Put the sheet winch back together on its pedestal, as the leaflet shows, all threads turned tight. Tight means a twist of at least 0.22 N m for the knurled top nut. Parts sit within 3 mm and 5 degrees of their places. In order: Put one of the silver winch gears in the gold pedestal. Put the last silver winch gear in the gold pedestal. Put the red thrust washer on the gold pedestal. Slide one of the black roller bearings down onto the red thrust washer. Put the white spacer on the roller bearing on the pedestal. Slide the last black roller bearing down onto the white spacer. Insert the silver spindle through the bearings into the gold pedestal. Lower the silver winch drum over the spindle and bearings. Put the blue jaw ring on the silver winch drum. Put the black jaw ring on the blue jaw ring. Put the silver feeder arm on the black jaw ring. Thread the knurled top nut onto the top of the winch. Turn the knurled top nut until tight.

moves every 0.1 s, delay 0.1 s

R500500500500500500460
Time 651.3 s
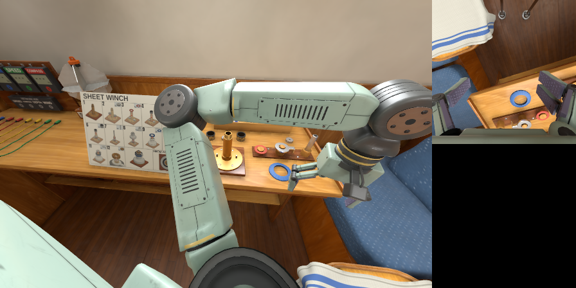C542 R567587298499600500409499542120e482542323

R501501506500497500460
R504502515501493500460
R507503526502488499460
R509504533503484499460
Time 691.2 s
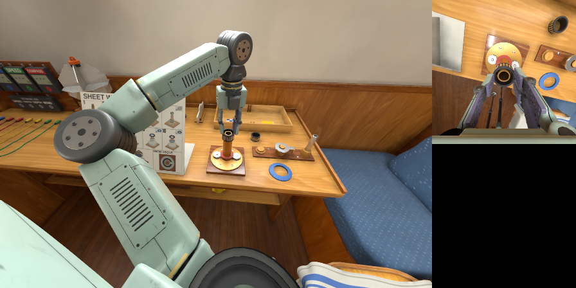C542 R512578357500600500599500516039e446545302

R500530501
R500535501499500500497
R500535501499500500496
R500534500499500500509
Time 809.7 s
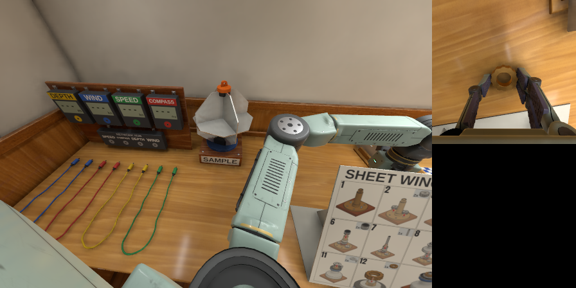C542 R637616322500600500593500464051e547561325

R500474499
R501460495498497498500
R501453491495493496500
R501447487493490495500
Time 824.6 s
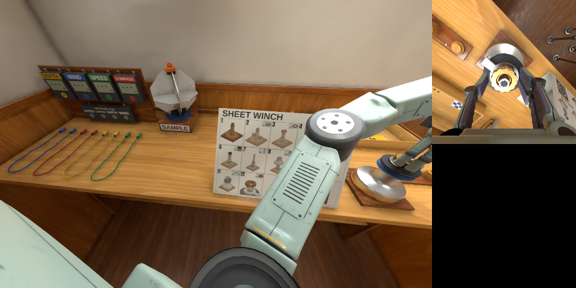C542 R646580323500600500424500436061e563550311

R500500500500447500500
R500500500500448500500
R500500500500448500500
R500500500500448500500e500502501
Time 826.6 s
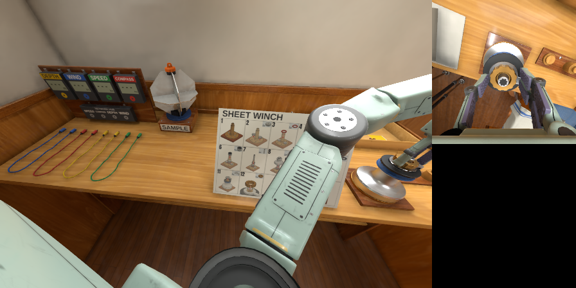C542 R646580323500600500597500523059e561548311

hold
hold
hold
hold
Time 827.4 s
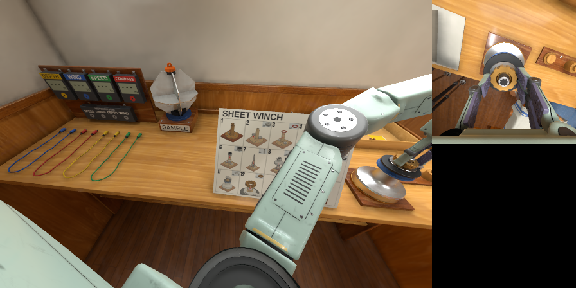C542 R646580323500600500598500518050e561548311

R501501500500551499500
R501501500500553499500
R501501500500555499500
R501501500500554499500
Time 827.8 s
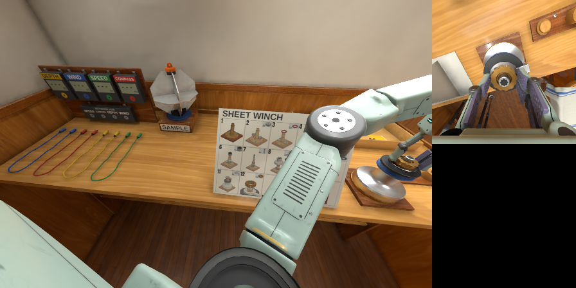C542 R646580323500600500586500448050e562548311

R502501500500553499500
R502501499500553499500
R502501499500554499500
R502501499499555499500
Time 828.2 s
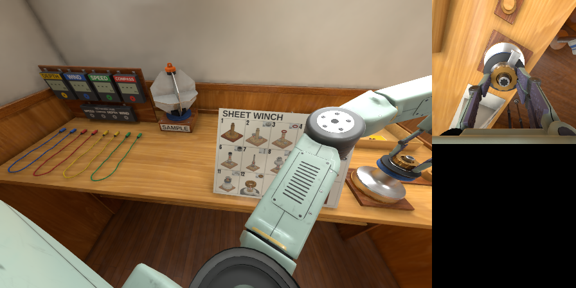C542 R646580323500600500527500404050e562549311

R502501499499555499500
R502501499499554499500
R502501499499554500500
R502501498499553500500
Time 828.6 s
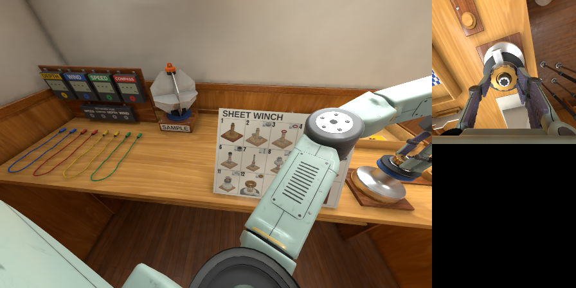C542 R646580323500600501451500413050e562550311

R502501498499553500500
R502501498499554500500
R501501498499555500500
R501501498499554500500
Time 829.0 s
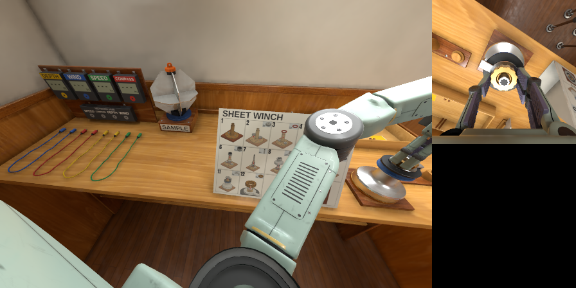C542 R646580323500600501404500471050e562550311

R501501498499554500500
R501501498499554500500
R501501498499554500500
R501501498499554500500
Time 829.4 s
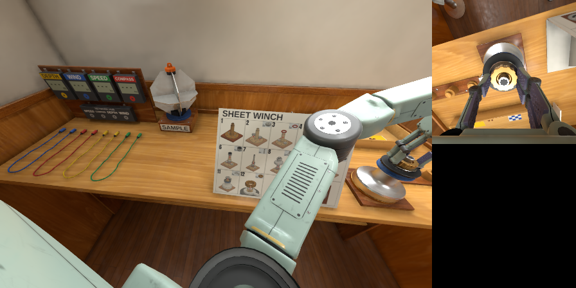C542 R646580323500600501411500545050e562551312

R500501498500554500500
R500501498500551500500
R500501498500533500500
R500501498500513500500
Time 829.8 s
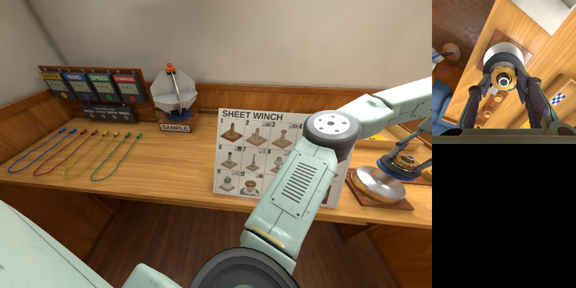C542 R646580323500600501463500593050e562551312

hold
hold
R500501498500501500510
hold
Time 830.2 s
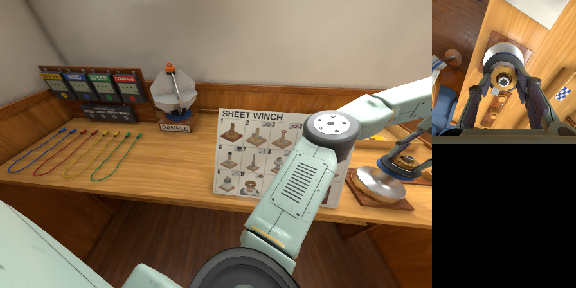C542 R646580323501600501467500595050e562551312

hold
hold
R500499500500496500500
R500499500499478500500e503503499
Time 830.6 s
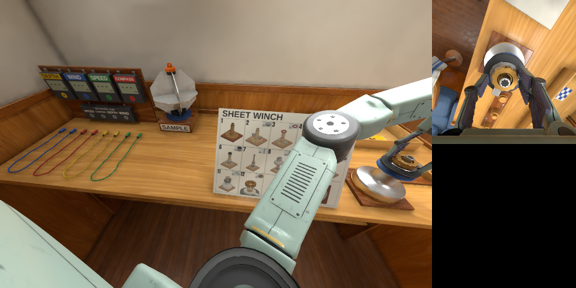C542 R646580323500600501468500595061e562552312

R500500500499459500500
R500501500500450501500
R500500500500448501500
R500499500500447500500
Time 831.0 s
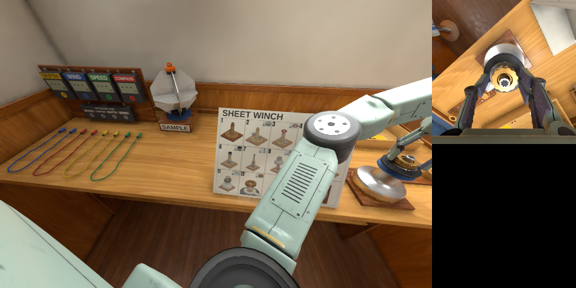C542 R646580323500600500421500561061e563552312

R500500501500447500500
R500500501500448500500
R500500500500447500500
R500499500500446500500
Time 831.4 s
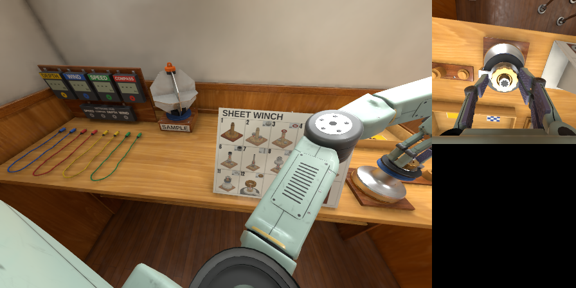C542 R646580323500600500400500490061e563551311

R500500500500447500500
R500500500500448500500
R500500500500448500500
R500500500500448500500
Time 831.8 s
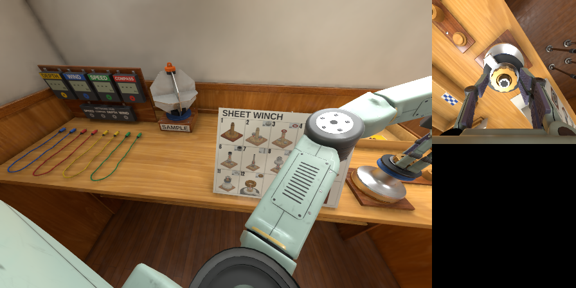C542 R646580323500600500436500423061e562550311

R500500500499447500500
R500500500499447500500
R500500500500447501500
R500500499500448501500
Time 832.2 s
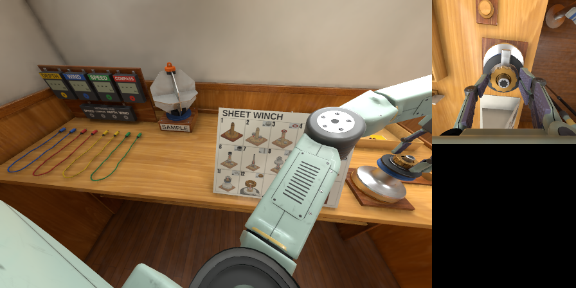C542 R646580323500600500506500400061e562549311

R500500499500446500500e500501501
R500500500500446500500
R500500501500447500500
R500500500500448500500
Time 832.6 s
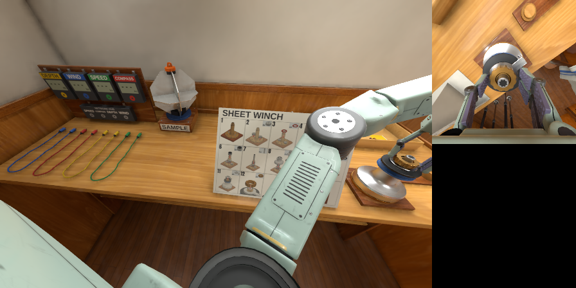C542 R646580323500600500575500434061e562549311

R500500500500448500500
R500500500500448500500
R500500500500451501500
R499500500500469500500
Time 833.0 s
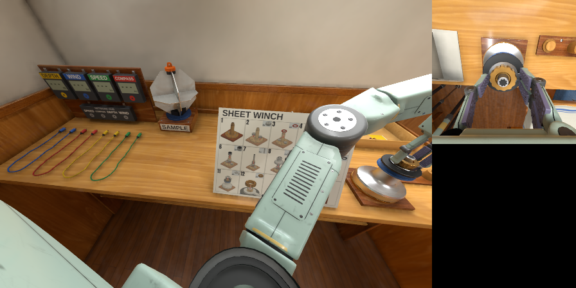C542 R646580323501600500600499503061e561548311

hold
R500500500500498500500
hold
hold
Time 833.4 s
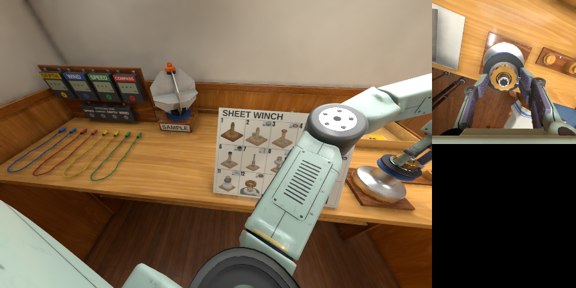C542 R646580323500600500598500522061e561547311

R500500501500500500478
hold
R500500500
hold
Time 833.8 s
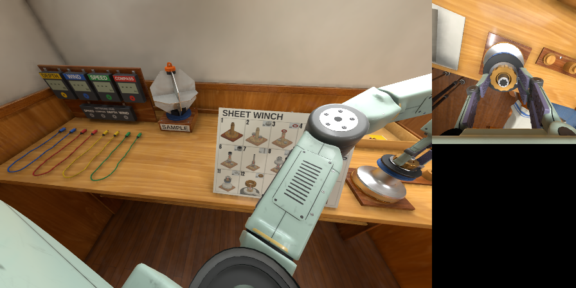C542 R646580323500600500598500522053e561547311

hold
hold
hold
hold
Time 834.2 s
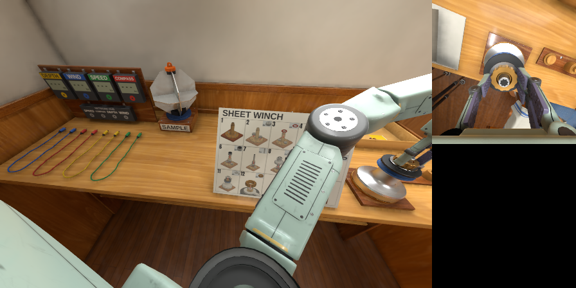C542 R646580323500600500598500522051e561547311

R501500500500504500500
R501500500500522500500
R501500500500541500500
R501500500500552499500
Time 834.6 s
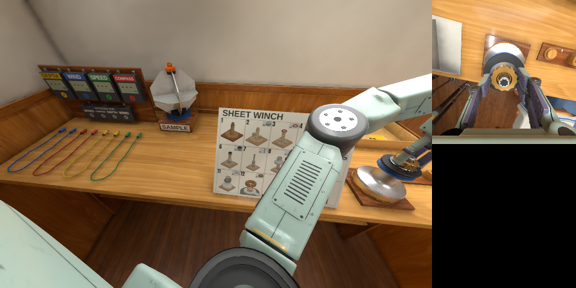C542 R646580323500600500600500502050e561547311

R501500500500554499500
R501500500500554499500
R502500499500554499500
R502500499499553499500
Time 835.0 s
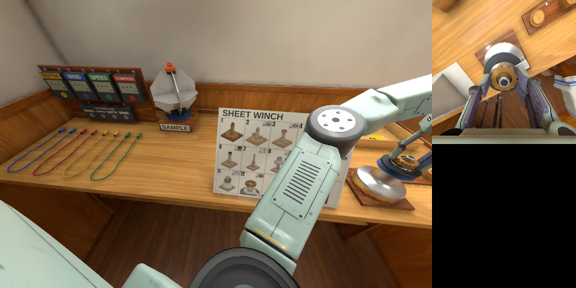C542 R646580323500600500574500432050e562548311

R502500499499554500500
R502500499499553499500
R502500499499554499500
R502500499499555499500
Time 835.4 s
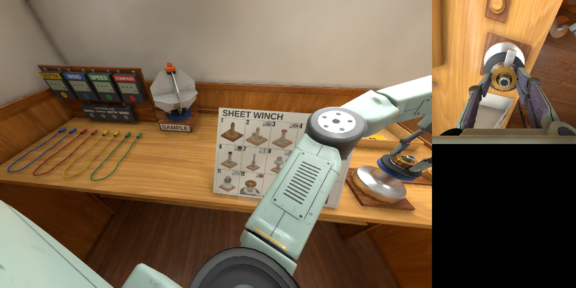C542 R646580323499600500506500400050e562549311

R502500498499554499500
R502500498499555499500
R502500498499554499500
R501500498499554500500
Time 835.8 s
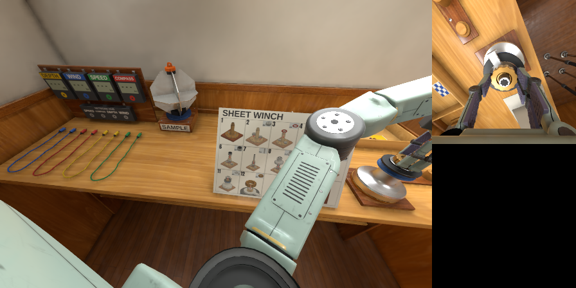C543 R646580323500600501435500424050e562550311

R501500498499554500500
R501500498499554500500
R501500498499553500500
R501500498499555500500
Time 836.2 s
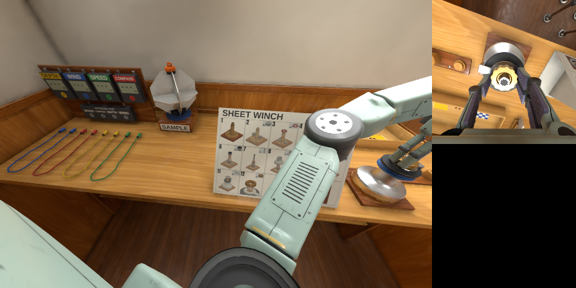C542 R646580323500600501400500490050e562550311

R501500498499554500500
R500500498500555500500
R500500498500555500500
R500500498500554500500
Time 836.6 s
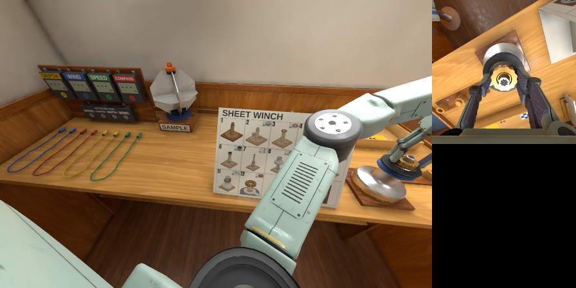C542 R646580323500600501422500562050e562551312

R500500498500551500500
R500500498500533500500
hold
hold
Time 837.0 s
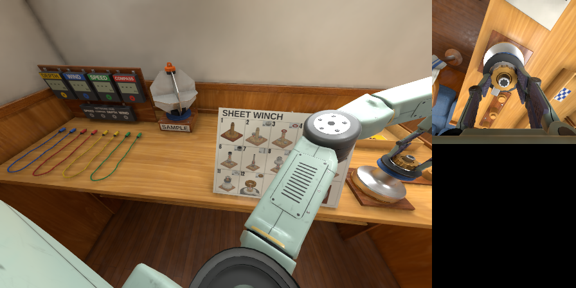C542 R646580323500600501468500595050e562551312

hold
R500500499500501500510
hold
hold
hold
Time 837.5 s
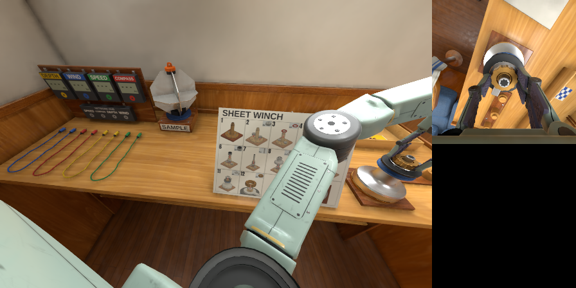C542 R646580323500600501469500595057e562551312

hold
hold
R500500500500489500500
R500500500500468500500
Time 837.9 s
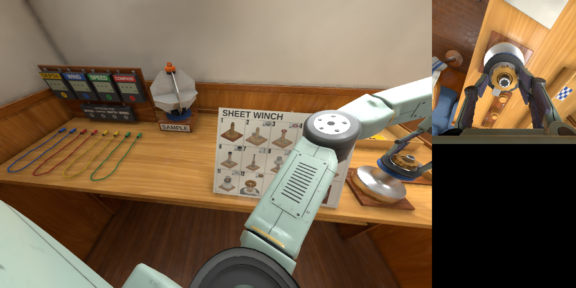C542 R646580323500600501467500594061e562551312

R500500500499453500500e503501500
R500500500499448500500
R500500500500448500500
R500500500500447501500
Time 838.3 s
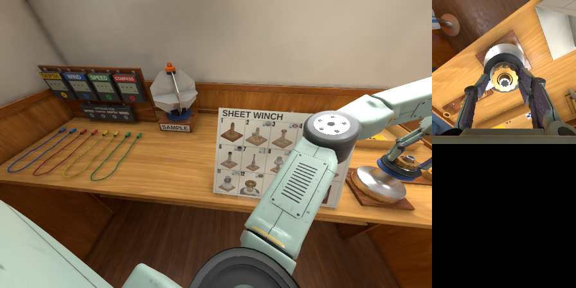C542 R646580323500600500416500554061e563552312

R500500500500447501500
R500500500500447500500
R500500500500447500500
R500500500500447500500
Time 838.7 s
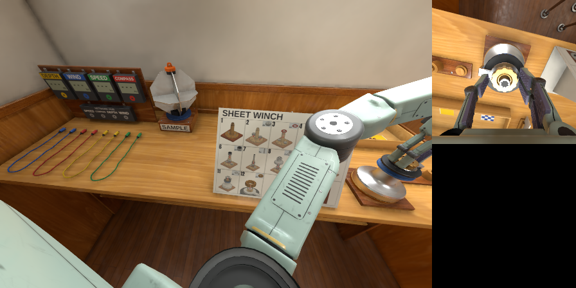C542 R646580323500600500402500480061e563551311

R500500500500448500500
R500500500500448500500
R500500500500446500500
R500500500500447500500e500502501
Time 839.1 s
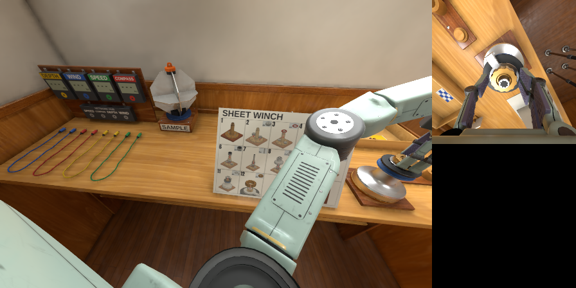C542 R646580323500600500443500418061e562550311

R500500500500447500500
R500500500500447500500
R500500500500448500500
R500500500500447500500
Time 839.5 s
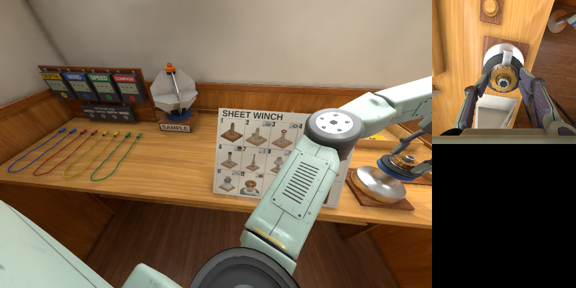C542 R646580323500600500516500401061e562550311

R500500500499446500500
R500500500499447500500
R500500500500448500500
R500500500500448501500
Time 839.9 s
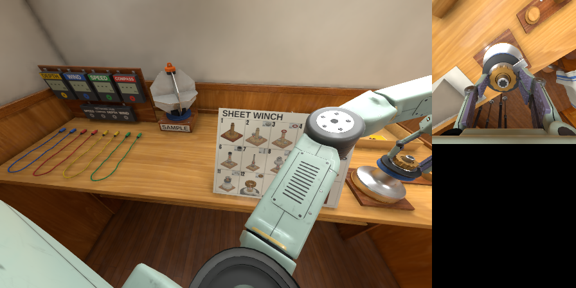C542 R646580323500600499580499440061e562549311

R499500500500446501500
R500500500500447500500
R500500500500459500500
R500500500500480500500
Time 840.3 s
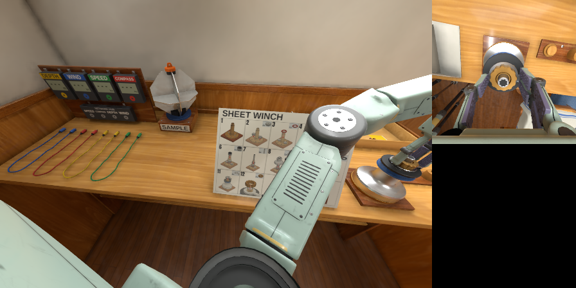C542 R646580323500600500599500512061e561548311

R500500500500494500500
hold
hold
R500500500500501500478
